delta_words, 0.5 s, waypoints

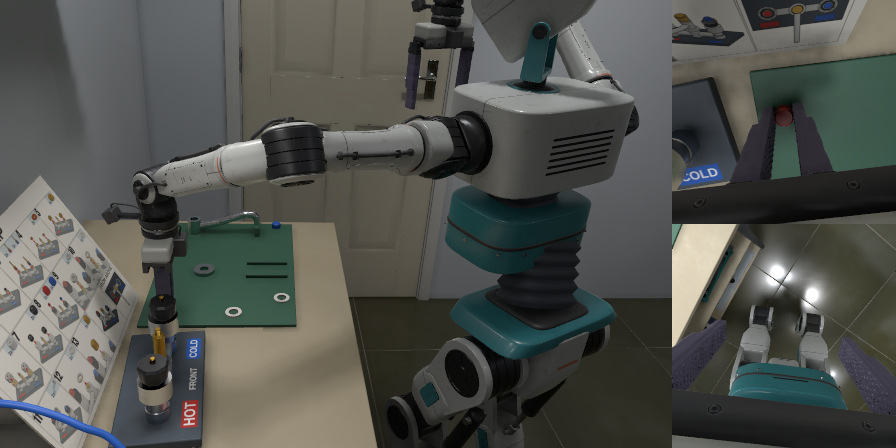R 243 323 1299, 0 100 0, 86 0 51, 128. L -287 661 924, 0 100 0, -12 0 99, 21. Base. Camera 685, 3 45 89, 100 -6 0

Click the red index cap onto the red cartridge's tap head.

L right 4 up 78 near 19 cw 4 close 20
